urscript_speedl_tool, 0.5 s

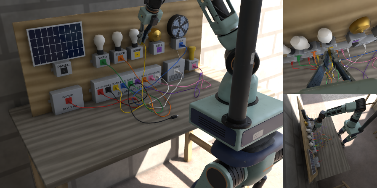R -9 377 1446, -28 86 42, 84 1 55, 11. Base. Camera 684, -1 43 90, 100 3 0

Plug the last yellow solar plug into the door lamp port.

speedl(in_tool([-0.040, 0.001, 0.069, 0.00, 0.00, 0.00]), a=5)
rq_move(255)
set_base([0.000, 0.000, 0.000])
